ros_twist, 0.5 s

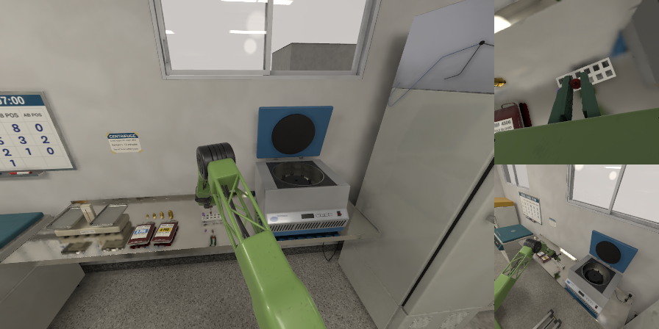R 1100 223 135, 56 -12 -82, -21 -98 1, 15. Base. Camera 30 176 951, 89 -18 -43, -20 -98 0

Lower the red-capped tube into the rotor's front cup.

twist: {linear: {x: -0.011, y: -0.066, z: 0.079}, angular: {x: 0.00, y: 0.00, z: -0.08}}
gripper: {position: 0.000}
cmd_vel: {linear: {x: 0.000, y: 0.000}, angular: {z: 0.000}}
